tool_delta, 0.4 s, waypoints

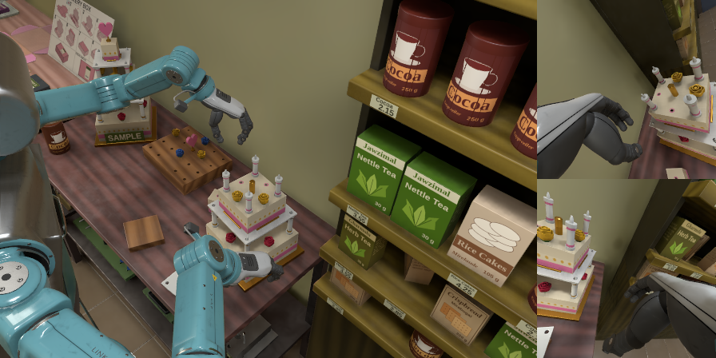R -15 814 564, -9 96 25, 96 1 30, 78, tips 15 0 124, 21 93 125, 4 93 125. L -73 720 917, 1 100 -1, -100 1 -8, 34, tips 15 -23 124, 24 -71 126, 6 -72 125. Base. Camera 1007, 2 68 73, 100 -3 0

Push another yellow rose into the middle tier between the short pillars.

R500500500500500500501t500500500i500500500m500499500 L374556564499499471501t500500500i500500500m500500500 B500500500
